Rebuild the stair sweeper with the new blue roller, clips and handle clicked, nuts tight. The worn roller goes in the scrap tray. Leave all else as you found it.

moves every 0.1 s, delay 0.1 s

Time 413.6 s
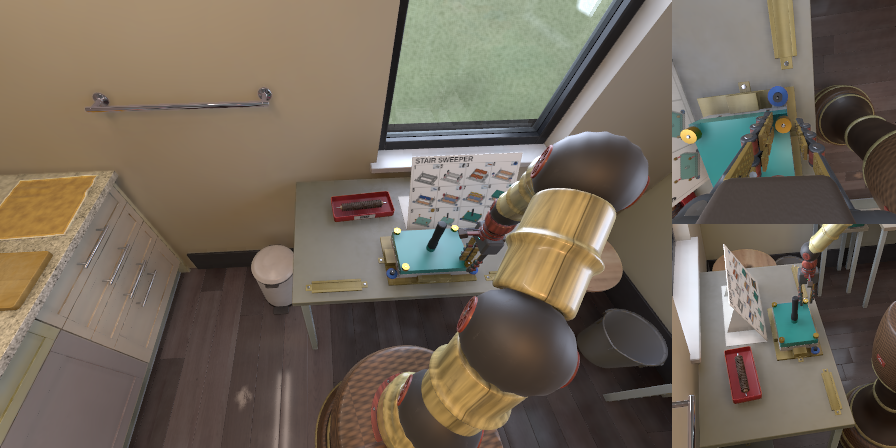C553 R614714370500600500498500400035e579562315

R502473497500500500540
R505469494500500500540
R511462492500500500540
R515458489500500500540
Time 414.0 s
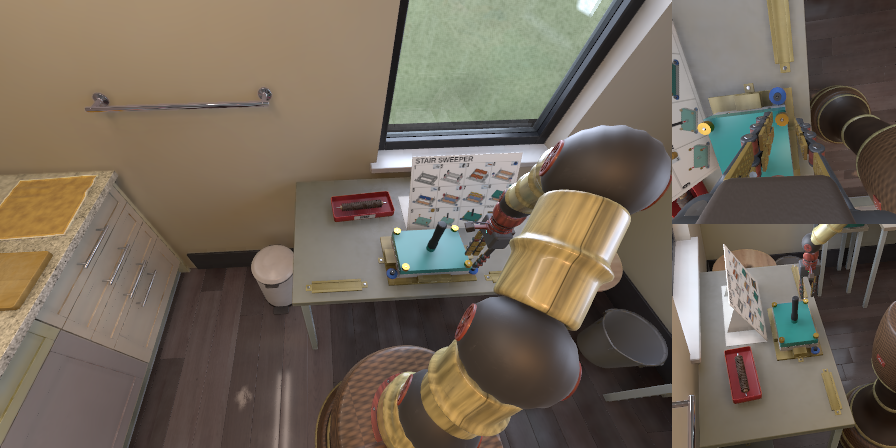C553 R617701368500600500498500400038e577556308

R517457488500500500540
R517461488500500500535
R515468489
R512476491
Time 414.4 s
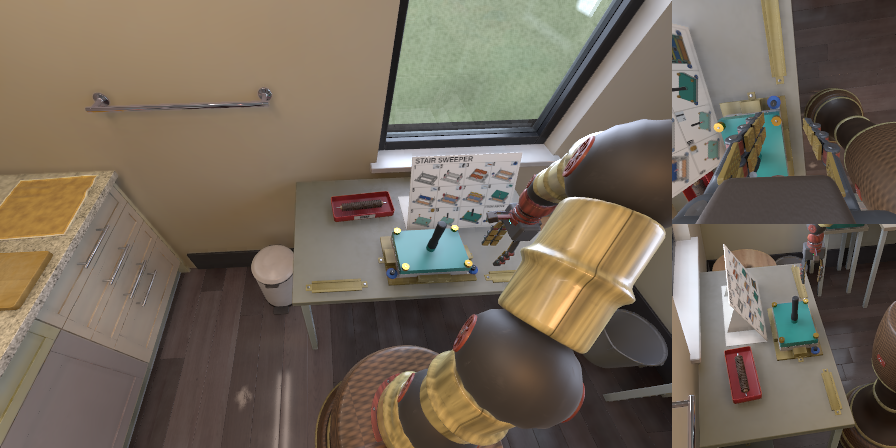C553 R624685364500600501498501400071e575549300

R508487494
R505496496
R502500497
hold
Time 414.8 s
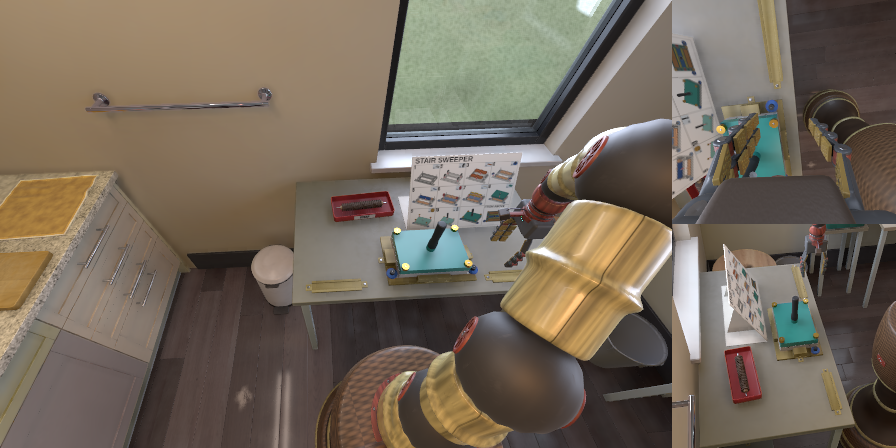C553 R627683362500600500498500400080e575548298

hold
hold
hold
hold
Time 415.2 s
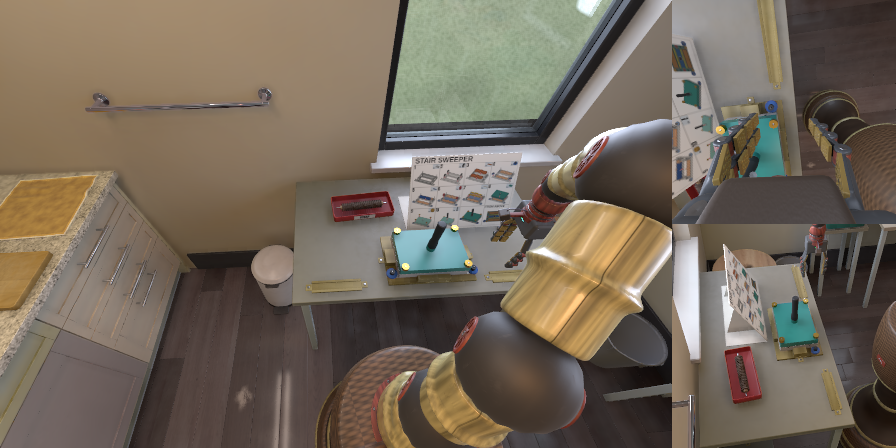C553 R627682362500600500498500400080e575548298

hold
hold
hold
hold
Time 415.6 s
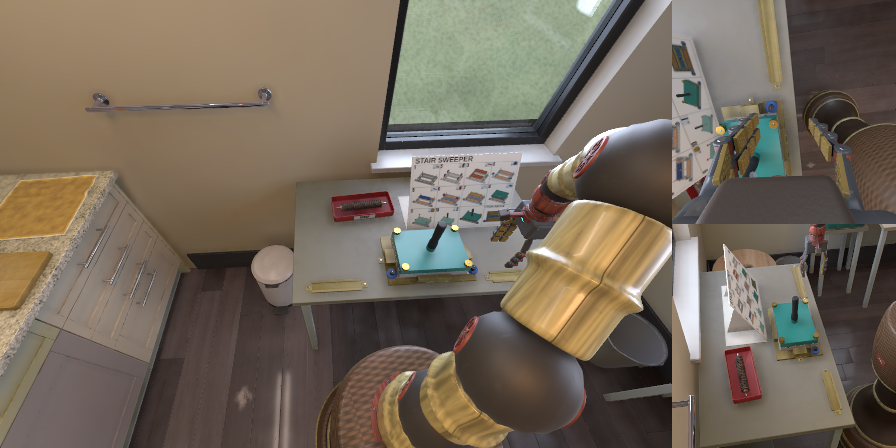C553 R627683362500600500498500400080e575548298

done
